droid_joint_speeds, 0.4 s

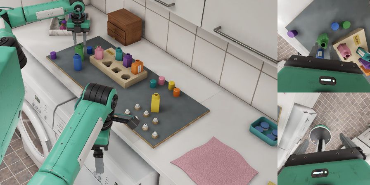R joints 112 45 -89 117 -69 98 -107, 471 -172 306, 0 0 -100, 0 -100 0, 110. L joints 107 119 -101 100 -97 96 -108, 249 744 119, 0 0 -100, 100 0 0, 39. Torso joints 688. Base. Camera 572 -866 1101, 0 78 -63, 100 3 3

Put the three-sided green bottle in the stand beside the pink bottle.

[0.00, 0.00, 0.00, 0.00, 0.00, 0.00, 0.00, 0.00, -0.03, 0.00, -0.08, 0.00, -0.01, -0.10, 0.00, 0.65, 0.000, 0.000, 0.000, 0.000]
